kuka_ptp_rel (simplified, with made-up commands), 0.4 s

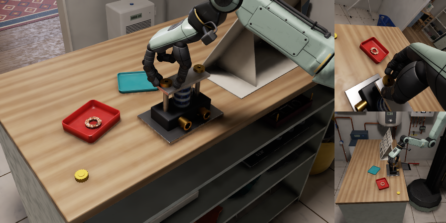R joints -4 10 102 6 -75 -11, 630 83 146, 0 -1 -100, 96 26 0, 31, tips 19 31 148, 31 81 150, 8 81 149, -13 48 79. Torso joints 834. Camera 208 685 628, 45 -64 -62, -81 -58 2

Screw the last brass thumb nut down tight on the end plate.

PTP_REL {A1 6.04, A2 5.76, A3 -8.00, A4 18.90, A5 -8.50, A6 -32.57}
GRIP(30.9)
